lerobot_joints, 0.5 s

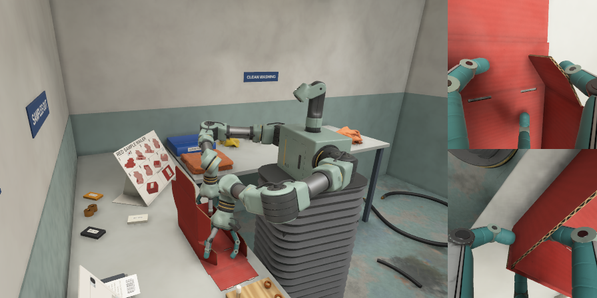R joints 93 25 -104 108 -121 91 -143, 455 -79 32, 4 0 -100, 94 34 4, 24, tips 0 -19 130, 19 8 131, -18 7 130. L joints 91 30 -107 115 -151 110 96, 494 170 28, 31 27 -91, 67 61 41, 110, tips 0 64 147, 56 -26 145, -57 -28 146. Torso joints 297. Base. Camera 719 945 701, -29 -90 -33, -95 30 2
{"right_j1.pos": 93.1, "right_j2.pos": 25.0, "right_j3.pos": -104.4, "right_j4.pos": 108.4, "right_j5.pos": -120.9, "right_j6.pos": 91.0, "right_j7.pos": -142.7, "right_grip.pos": 17, "right_thumb_x.pos": 0.0, "right_thumb_y.pos": -19.4, "right_thumb_z.pos": 129.7, "right_index_x.pos": 18.8, "right_index_y.pos": 8.4, "right_index_z.pos": 131.0, "right_middle_x.pos": -18.3, "right_middle_y.pos": 7.2, "right_middle_z.pos": 130.2, "left_j1.pos": 91.1, "left_j2.pos": 29.5, "left_j3.pos": -106.7, "left_j4.pos": 115.1, "left_j5.pos": -150.8, "left_j6.pos": 109.7, "left_j7.pos": 95.5, "left_grip.pos": 77, "left_thumb_x.pos": 0.0, "left_thumb_y.pos": 63.9, "left_thumb_z.pos": 146.7, "left_index_x.pos": 56.1, "left_index_y.pos": -25.6, "left_index_z.pos": 145.4, "left_middle_x.pos": -56.6, "left_middle_y.pos": -28.0, "left_middle_z.pos": 145.7, "t1.pos": 296.7, "forward.pos": 0.0, "left.pos": 0.0, "turn_left.pos": 0.0}

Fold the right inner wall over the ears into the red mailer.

{"right_j1.pos": 94.4, "right_j2.pos": 26.5, "right_j3.pos": -108.6, "right_j4.pos": 112.4, "right_j5.pos": -127.1, "right_j6.pos": 84.1, "right_j7.pos": -155.2, "right_grip.pos": 19, "right_thumb_x.pos": 0.0, "right_thumb_y.pos": -22.1, "right_thumb_z.pos": 132.3, "right_index_x.pos": 20.0, "right_index_y.pos": 11.9, "right_index_z.pos": 131.8, "right_middle_x.pos": -21.0, "right_middle_y.pos": 12.1, "right_middle_z.pos": 132.0, "left_j1.pos": 90.1, "left_j2.pos": 29.3, "left_j3.pos": -107.9, "left_j4.pos": 114.7, "left_j5.pos": -152.4, "left_j6.pos": 109.2, "left_j7.pos": 96.2, "left_grip.pos": 78, "left_thumb_x.pos": 0.0, "left_thumb_y.pos": 62.6, "left_thumb_z.pos": 147.4, "left_index_x.pos": 53.7, "left_index_y.pos": -31.0, "left_index_z.pos": 147.2, "left_middle_x.pos": -56.4, "left_middle_y.pos": -32.9, "left_middle_z.pos": 146.3, "t1.pos": 296.1, "forward.pos": 0.1, "left.pos": 0.0, "turn_left.pos": 0.0}
